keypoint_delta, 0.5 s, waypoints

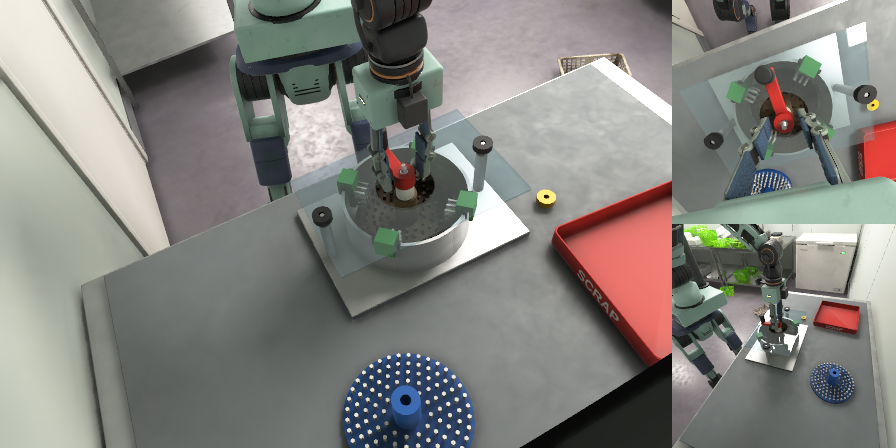R 15 581 523, 0 100 0, 93 0 36, 47. Base. Camera 1578, -12 80 59, 99 14 0

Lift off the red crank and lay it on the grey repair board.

R501503500524499509475500490 B500500500
